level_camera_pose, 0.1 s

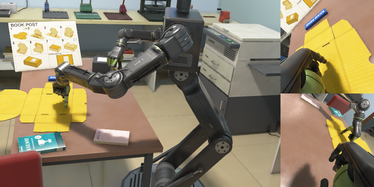R -85 660 1772, -4 99 -11, -38 -12 -92, 26, tips 16 18 106, 16 75 108, 6 44 74, -10 40 66, -22 39 60. L -320 736 1514, 0 100 0, 33 0 -95, 60, tips 15 5 125, 15 -98 126, 6 -44 74, -10 -40 66, -21 -39 59. Base. Camera 762, 3 40 91, 100 -8 0
R479665693496599489462488408026t500500500i500500500m500500500r500500500l500500500 L420684629500600500533500405060t500500500i500500500m500500500r500500500l500500500 B500500500

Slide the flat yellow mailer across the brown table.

Rm500499500r500500499 L420688629499600500533500406060r500500499
